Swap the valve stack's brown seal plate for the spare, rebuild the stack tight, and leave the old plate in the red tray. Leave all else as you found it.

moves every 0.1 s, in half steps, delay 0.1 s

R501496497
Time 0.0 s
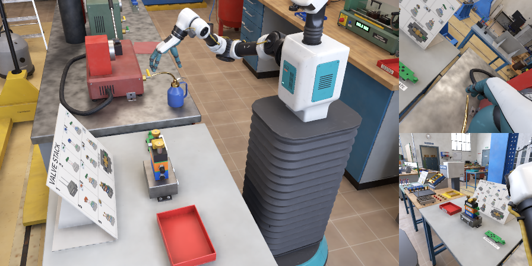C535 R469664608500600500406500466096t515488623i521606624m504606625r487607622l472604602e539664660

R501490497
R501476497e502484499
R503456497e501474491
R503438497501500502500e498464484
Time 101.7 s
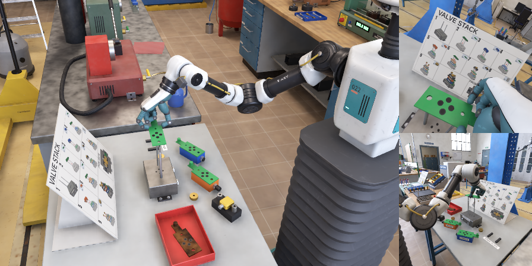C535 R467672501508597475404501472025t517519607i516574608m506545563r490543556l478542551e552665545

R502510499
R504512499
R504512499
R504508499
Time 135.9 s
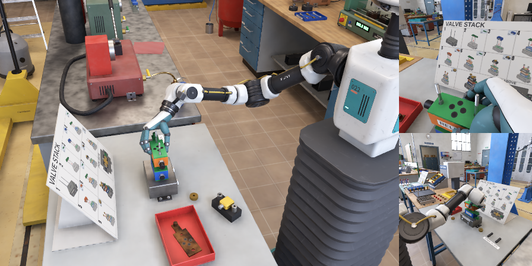C535 R469691495515578439406492466039t515519624i522574625m504572625r488571621l472569609e561667556

R504522499
R504512499
hold
hold
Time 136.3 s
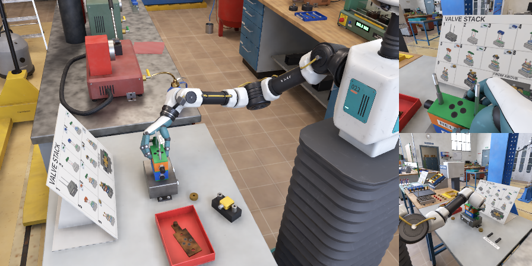C535 R469695495515578439406492466039t515519624i522574625m504572625r488571621l472569609e562668555

R503498497t503542484i498476493m500486495r501496500l500498500
Rt501515497i499491499m500495499r500499500l500499500
Rt500499500i500501500m500501500r500501500l500501500
R504498499500500500500t500497500i501503500m500503500r500503500l500504500
Rt500496500i501505500m500505500r500505500l500506500
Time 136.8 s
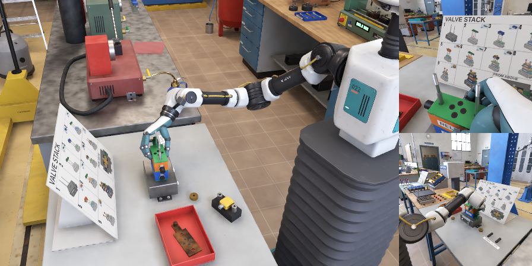C535 R469695495515578439406492466043t515516625i521575626m504573626r488572622l472569609e562668555

Rt501485499i501517500m500517500r500516500l500518500
Rt501486499i500517500l501517500
Rt500492500i500509500m500509500
Rt500501500i499499499l501504499
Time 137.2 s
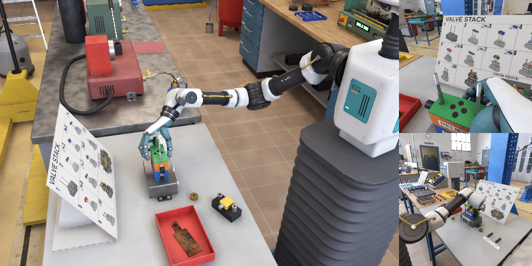C535 R469695494515578439406492466072t515503624i522591626m504589626r488586622l472588610e562668555

hold
R503494501i500497500
R500482511
R495468521
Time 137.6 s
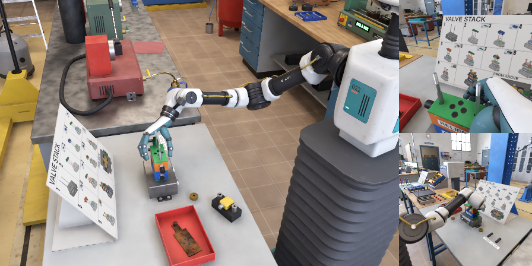C535 R469695495515578439406492466067t515506624i521588625m504588626r488588622l472590609e562667556

R492450535
R492438541
R495426544500498500500
R501420536503494501500
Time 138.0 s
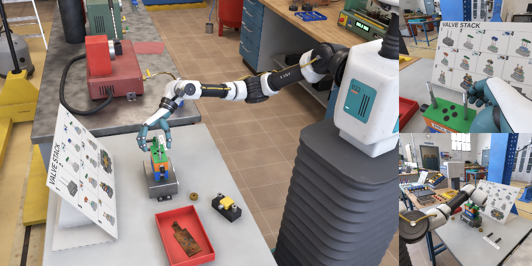C535 R467686502515578439406492466067t515506624i521587626m504588626r488588622l472590609e560660563

R514410514508484499500
R527404487515474499500
R543406467518466497500
R553420454520466497500
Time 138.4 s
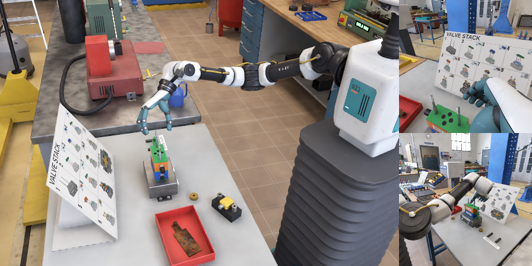C535 R470670504522581446411495456067t515506624i521587626m504588626r488588622l472590609e555652565

R567446440515472499500
R577472428508480499500
R588502422504486500500
R592520420501488502500
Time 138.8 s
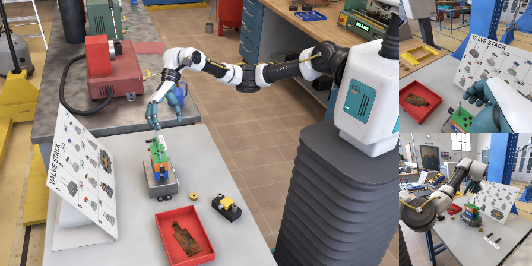C535 R483662493531585457419500441067t515506624i521587626m504588626r488588622l472590609e554655561

R588544428498490501500
R584562438494490500500
R574582453491492499500
R568594464489494500500
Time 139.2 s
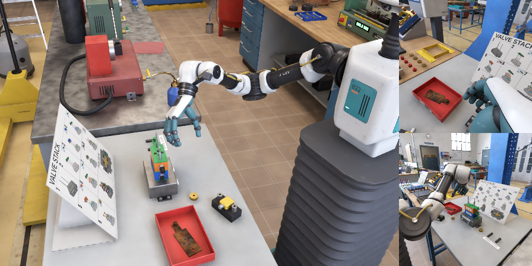C535 R499671480533585458423498436067t515506624i521587626m504588626r488588622l472590609e562664561

R564600471489496498500
R561600475487496499500
R559598475487496501500
R555594477489496500500
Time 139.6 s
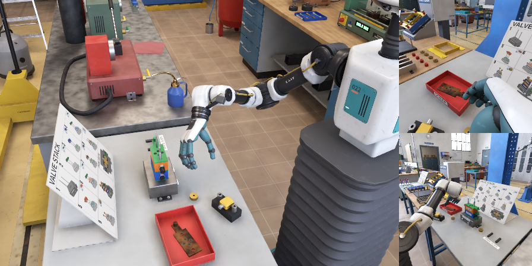C535 R511690475535581453425494434067t515506624i521587626m504588626r488588622l472590609e576674560

R546574480
R533554485496498500500
R518528491
R507510495
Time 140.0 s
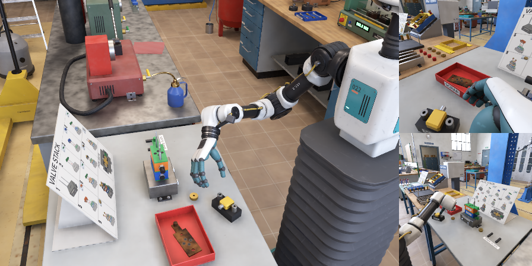C535 R519703471536579450426491433067t515506624i521587626m504588626r488588622l472590609e585681557

hold
R501498497500500500500
hold
R504502494
R508512488
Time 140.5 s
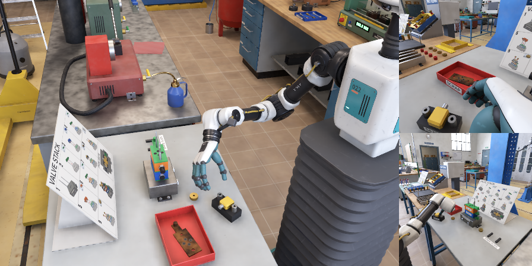C535 R519704471536578449426490433067t515506624i521587626m504588626r488588622l472590609e585681556

R516528479
R524546467
R528554462
R526552462
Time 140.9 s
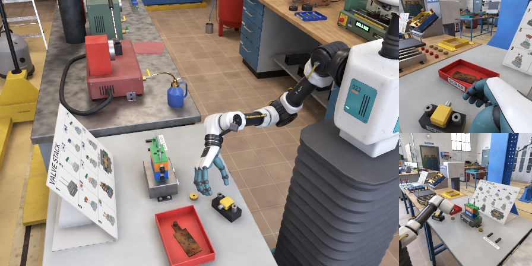C535 R522710467536578449426490433067t515506624i521587626m504588626r488588622l472590609e591687547

R523544470
R517534477
R511522483
R507508489
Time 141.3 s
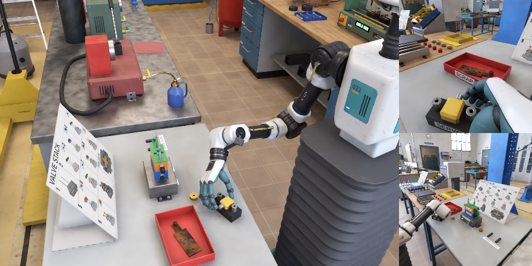C535 R526719462536578449426490433067t515506624i521587626m504588626r488588622l472590609e597691539

hold
R502498499
hold
Rt500506501i500496500m500495500r500495500l500494500
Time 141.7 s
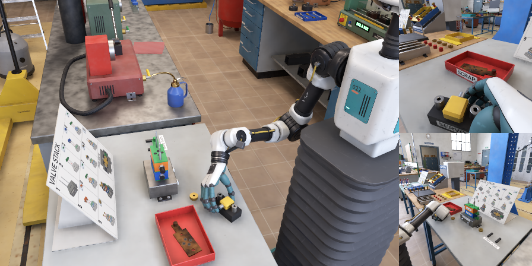C535 R526719461536578449426490433067t515506624i521587626m504588626r488588622l472590609e597691539

hold
Rt500505500i500496500m500495500r500495500l500495500
Rt500503500i500496500m500494500r500495500l500495500
Rt500502500i500501500r500495500l500495500
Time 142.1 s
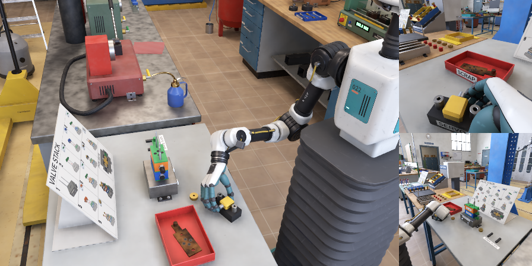C535 R526719461536578449426490433056t515512625i521583626m504582626r488582622l472583609e597691539

Rt500503500m500494500r500495500l500495500
Rt500503500m500494500r500495500l500495500
Rt500504500m500494500r500495500l500495500
Rt500504500m500494500r500495500l500495500
